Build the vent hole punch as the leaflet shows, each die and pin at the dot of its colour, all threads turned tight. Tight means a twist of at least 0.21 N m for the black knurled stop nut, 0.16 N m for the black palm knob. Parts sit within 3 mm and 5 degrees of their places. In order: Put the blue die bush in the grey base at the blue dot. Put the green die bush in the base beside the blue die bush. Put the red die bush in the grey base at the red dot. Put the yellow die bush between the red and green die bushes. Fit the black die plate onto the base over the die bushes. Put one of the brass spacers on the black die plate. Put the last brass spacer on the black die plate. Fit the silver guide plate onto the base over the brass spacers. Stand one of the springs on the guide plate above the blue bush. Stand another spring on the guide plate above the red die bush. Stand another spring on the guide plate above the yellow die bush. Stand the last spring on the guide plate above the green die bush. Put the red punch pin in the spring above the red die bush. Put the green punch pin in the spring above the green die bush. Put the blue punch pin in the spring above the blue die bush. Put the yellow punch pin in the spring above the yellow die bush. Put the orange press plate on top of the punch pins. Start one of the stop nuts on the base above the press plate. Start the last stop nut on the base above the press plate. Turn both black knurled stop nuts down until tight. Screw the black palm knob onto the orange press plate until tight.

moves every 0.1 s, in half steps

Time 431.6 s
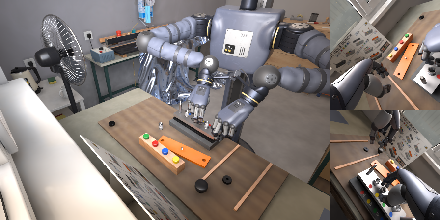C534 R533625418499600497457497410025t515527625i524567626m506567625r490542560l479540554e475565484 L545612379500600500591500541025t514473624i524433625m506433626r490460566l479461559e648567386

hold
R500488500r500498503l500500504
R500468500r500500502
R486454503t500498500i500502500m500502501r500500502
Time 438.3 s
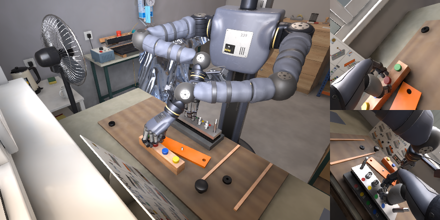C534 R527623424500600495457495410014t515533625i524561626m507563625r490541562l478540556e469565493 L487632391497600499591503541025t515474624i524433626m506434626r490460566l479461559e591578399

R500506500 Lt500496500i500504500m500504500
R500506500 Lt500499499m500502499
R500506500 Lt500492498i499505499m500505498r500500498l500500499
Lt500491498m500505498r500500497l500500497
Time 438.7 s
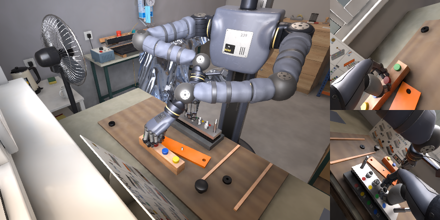C534 R527624424501600495457495410014t515533625i524560626m507563625r490541562l478540556e469566493 L487632392497600499591503541019t515471624i524437626m506437625r490460566l479461559e591578399

Lt500490498i499505498m500505498l501500497
R500502500t500504499 Lm500505498r500500497
Rm499497499r500500499 Lt501490497i499506498m500506498r500500497l501499498
Rt500505499l500500499 Lt501491498i500505499l500500498
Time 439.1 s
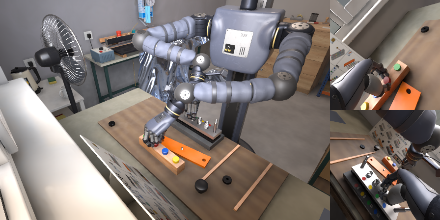C534 R527624424500600495457495410014t515533625i524560626m507563625r490541562l478540556e469566493 L487632392497600499591503541017t515470624i523438625m506437625r490460562l479460556e591578399

Lt501492498i500504499r500500497l500500498
R500498500 Lm500505498r500500497l500500498
R500494500 Lt500493498l500499498
R499494498 Li499503499r500499498l500499498
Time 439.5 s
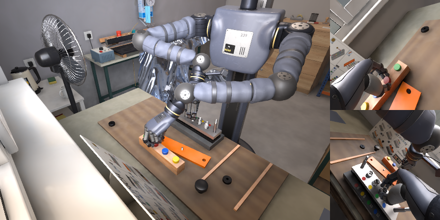C534 R527624424500600495457496410013t515533625i524561626m506563625r490541561l478540555e469565493 L487632392497600499591503541017t515470624i524438625m507437625r490460559l479460553e591578399

R499496498t500504499m500498500l501500500 L500500500m499504499l500499498
Rt500503499
R498502501r500500501l501500501 Lr499499499l500499499
R498504501t500502499m500498499
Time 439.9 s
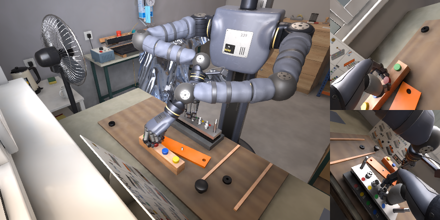C534 R526624424500600495457495410014t515533624i524561626m506563626r490541561l479540555e469565493 L487632391497600499591503541017t515470624i524438625m506437625r490459558l478459552e591578399

R500506500r500500502l500499501
Lr500498499
R500504500t500505499
R500504500t500506498i500499499m500498499r500500499l500500499
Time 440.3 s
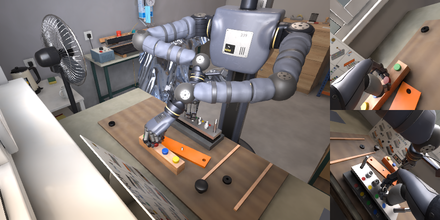C534 R526624424500600495457495410014t515532624i524560626m506562625r490541563l479539556e469566493 L487632392497600499591503541017t515470624i524438625m506437625r490458557l478458551e591578399

Rt500508498i500498499m500497499r500500497l500501498
Rt500508498i500497499l501501498
Rt500510498i499496499m500495499r500500497l501501498 Lt501492498m500505498
Rt500508498i499497499m500496499
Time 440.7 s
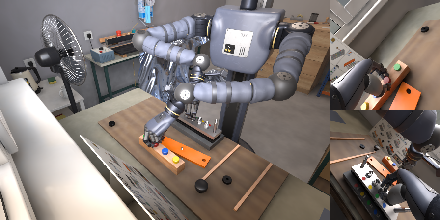C534 R526625424500600495457495410012t515533624i524560625m506562625r490541560l479540554e469566493 L487632392497600499591503541017t515470624i524438625m506437625r490457556l478458551e591578399

R500500500t500503500i500499500m500499500r500500501l499500500
Rt500499500i500501500m500501500l500500501
Rt500498500i500503500m500503500
Rt500497499i500504500m500504500l500500501
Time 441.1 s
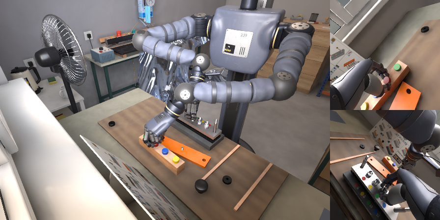C534 R526625424500600495457495410015t515532625i524561625m506563625r490541561l479540554e469566493 L487632392497600499591503541017t515470624i524438625m506437625r490457556l478458551e591578399

Ri500504500
Rm500501500
Rt500498500i500502500r500500502l500499501
Rl500500502
Ri500501500
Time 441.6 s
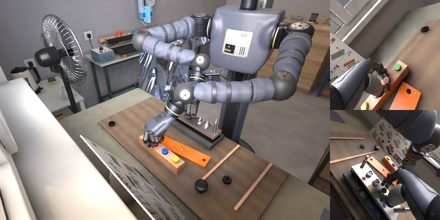C534 R526625424500600495457495410022t515529624i524565625m506566625r490541562l478540556e469566493 L487632391497600499591503541017t515470624i524438625m506437625r490457556l478458551e591578399

Rt500499500i500501500m500501500r500500502l501500502
hold
Rr500500502
Rt500499500i500501500l500500501
Rr500499502l500500501
R500496500
R500478500l500499501e499480498
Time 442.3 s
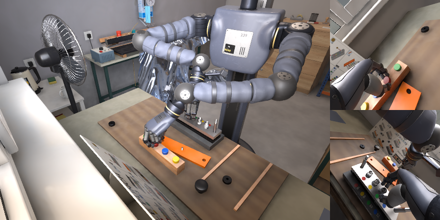C534 R526624424501600495457495410024t515527624i524567625m506567625r491540566l479540559e469566493 L487632391497600499591503541017t515470624i524438625m506437625r490457556l478458551e591578399

R499458503500498500500
R492442515500492500500
R481438532503486501500 L500496500
R466448556503480501500 L500480500
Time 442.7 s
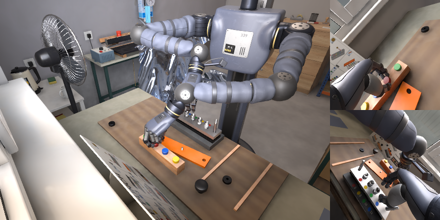C534 R524614427500600495462496408024t515527624i524567625m506567625r491540566l478539559e466558498 L487632391497600499591503541017t516470624i524438625m506438625r490457556l478458551e591578399

R455466578504478500500e461470615 L500462500
R448474590504478500500e465476637 L501442502
R447478593503478501500e478484649 L507432505
R453488583503478501500 L537436515500502500500
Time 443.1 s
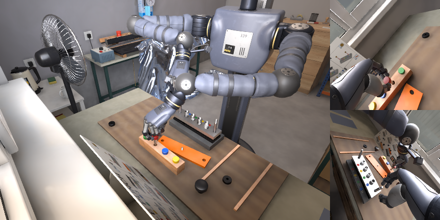C534 R514607445500600497477498403024t515527624i524567625m506567625r491540566l478539559e459554526 L487621392497600498591503541017t516470624i524438625m506438625r490457556l478458551e592573397

R462502569504478500500 L569450525e562476463
R477522543504484500500 L591460532502504499500e576478460
R490534521503488501500 L599464534502506499500
R497528506 L600468536
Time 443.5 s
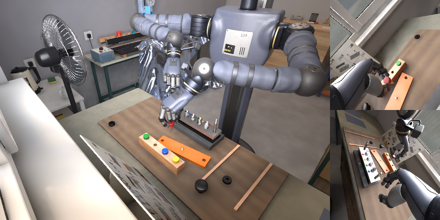C534 R508611456500600500490500401024t515527624i524567625m506567625r491540566l478539559e460556544 L504612398497600498592503539017t516470624i524438625m506438625r490457556l478458551e607568389

L598468537502504499500
L599468539502504499500t499492498
L599468539501504497500e576480485
L596470538501504497500e578480489
